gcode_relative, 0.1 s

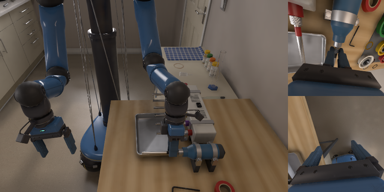R 652 -213 956, 22 13 -97, -21 -96 -18, 94. L 728 176 938, 27 -6 -96, 94 -19 28, 17. Camera 1108 -27 1520, -76 19 -62, 23 97 1

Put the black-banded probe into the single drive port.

T1 G91 G1 X0.0 Y0.1 Z0.0
T2 G91 G1 X0.8 Y-0.5 Z0.0 A0.9 B3.8 C0.0 S0.2
